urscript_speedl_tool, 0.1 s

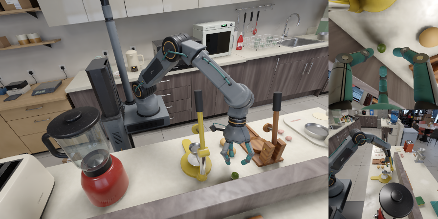R 226 532 413, -3 96 -28, 90 15 41, 47, tips 0 -31 147, 28 16 147, -28 16 147. Camera 617, -6 54 84, 99 10 0

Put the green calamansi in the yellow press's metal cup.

speedl(in_tool([-0.005, -0.005, 0.011, -0.06, 0.02, 0.00]), a=5)
rq_move(170)
set_thumb([0.000, 0.000, 0.000])
set_index([0.000, 0.000, 0.000])
set_middle([0.000, 0.000, 0.000])
